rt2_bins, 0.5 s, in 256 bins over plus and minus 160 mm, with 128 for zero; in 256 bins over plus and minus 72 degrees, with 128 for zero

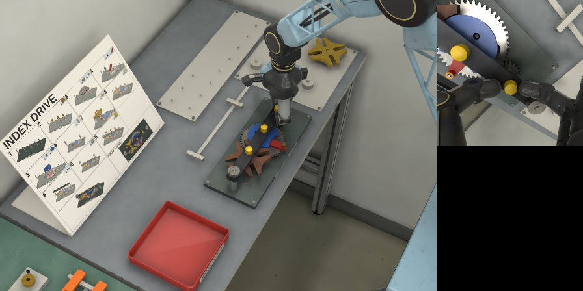R 623 -164 63, 4 -5 -100, 63 -77 6, 25, tips 0 -25 157, 30 116 164, 0 23 160, -30 116 164. Base. Camera 154 940 1371, 32 -54 -78, -86 -51 0

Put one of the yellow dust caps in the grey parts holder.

0 128 128 127 128 128 132 231 128 132 128 128 131 125 128 122 128 128 131 125 128 128 128
